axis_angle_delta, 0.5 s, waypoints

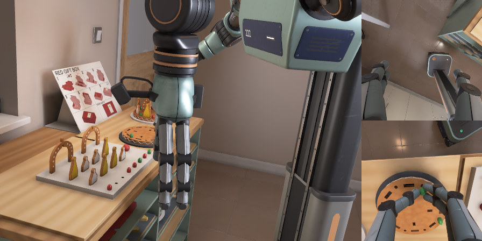R 233 -635 73, 0 1 -100, 47 88 0, 5, tips 0 -12 144, 12 10 145, -12 10 145. L 386 343 344, 0 0 -100, 0 -100 0, 126, tips 0 75 145, 12 -74 147, -12 -74 147. Base. Camera 478 825 573, -21 -93 -29, -98 19 10

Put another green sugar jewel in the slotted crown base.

right position: -0.1 0.0 -0.2; rotation: -0.97 0.23 -0.02 0.3; gripper: 0.0; thumb: 0.0 0.5 -0.2; index: 0.0 -0.4 -0.1; middle: 0.0 -0.5 -0.2
left position: 0.0 0.0 0.0; rotation: -0.54 0.84 0.04 0.1
base: 0.0 0.0 0.0
